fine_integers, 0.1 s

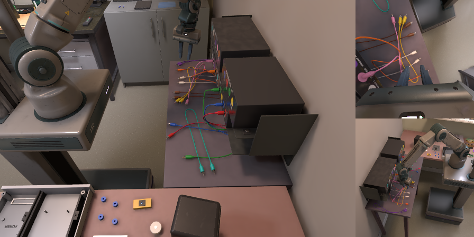R 474 359 935, -11 -5 -99, -95 30 10, 28. Base. Camera 476 -540 1427, -4 71 -70, 100 1 -4
47447,35856,93538,17844,-24388,-472,2802,0,0,0

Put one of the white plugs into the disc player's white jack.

47066,37251,91151,11704,-27165,-226,2802,20,0,-3
